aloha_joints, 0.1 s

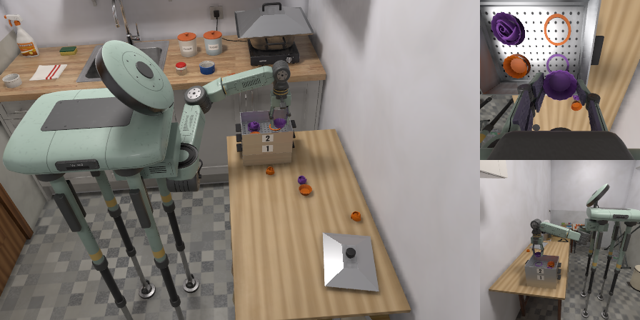R joints -87 106 77 84 74 104 89, 625 370 343, 0 -1 -100, 100 1 0, 56. Torso joints 600. Base. Camera 428 -971 1311, 1 75 -66, 100 -5 -4
[-1.521, 1.849, 1.350, 1.469, 1.297, 1.810, 1.551, 0.46, 0.600, 0.000, 0.000, 0.000]

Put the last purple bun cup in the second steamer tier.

[-1.536, 1.840, 1.403, 1.494, 1.307, 1.752, 1.558, 0.45, 0.601, 0.000, 0.000, 0.000]
